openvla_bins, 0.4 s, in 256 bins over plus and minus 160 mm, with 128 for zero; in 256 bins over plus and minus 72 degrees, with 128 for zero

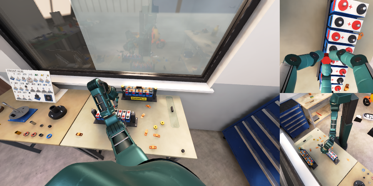R -186 94 694, 9 76 64, -43 61 -67, 14, tips 0 -14 152, 12 7 152, -15 8 152. Base. Head 34 46. Camera 1571, 0 -70 -72

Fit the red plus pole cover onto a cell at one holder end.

54 147 106 135 113 123 0 128 128 128 128 128 128 128 128 128 128 128 128 128 128
